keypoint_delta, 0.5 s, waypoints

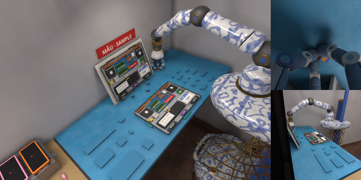R 76 760 1067, 0 100 0, -12 0 -99, 5, tips 0 -4 145, 13 5 147, -13 5 147. Base. Camera 775, -8 67 74, 99 12 0

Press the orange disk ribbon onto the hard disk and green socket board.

R501489499499499494500499504t500500499i492498497m508498497 B500500500
